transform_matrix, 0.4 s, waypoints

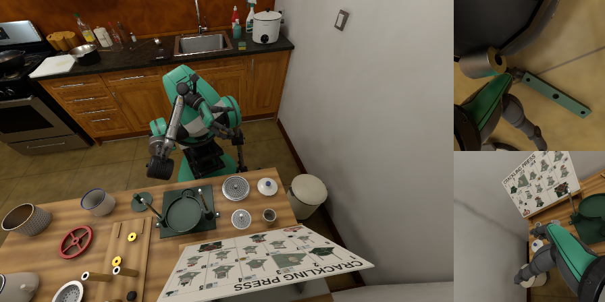R 450 73 1103, 37 86 -37, 84 -47 -27, 96, tips 15 -12 123, 21 106 124, 4 106 125, -13 107 122, -28 104 102. L 207 372 70, 13 77 -62, -1 63 78, 96, tips 15 36 106, 22 -130 107, 4 -131 108, -12 -130 104, -31 -125 83. Base. Camera 924 -156 1566, -58 24 -78, 45 89 -5
right matrix: 0.407 0.837 0.366 0.450 0.206 -0.475 0.856 0.073 0.890 -0.273 -0.366 1.103; gripper: 0.096; thumb: 0.015 -0.012 0.123; index: 0.021 0.106 0.124; middle: 0.004 0.106 0.125; ring: -0.013 0.107 0.122; little: -0.028 0.104 0.102
left matrix: -0.992 -0.013 0.126 0.207 0.090 0.627 0.774 0.372 -0.089 0.779 -0.621 0.070; gripper: 0.096; thumb: 0.015 0.036 0.106; index: 0.022 -0.130 0.107; middle: 0.004 -0.131 0.108; ring: -0.012 -0.130 0.104; little: -0.031 -0.125 0.083
base: 0.000 0.000 0.000

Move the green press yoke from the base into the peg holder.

right matrix: 0.408 0.837 0.366 0.451 0.206 -0.475 0.856 0.073 0.890 -0.273 -0.366 1.102
left matrix: -0.992 -0.012 0.126 0.207 0.090 0.626 0.774 0.372 -0.088 0.779 -0.620 0.070
base: -0.003 0.003 0.000
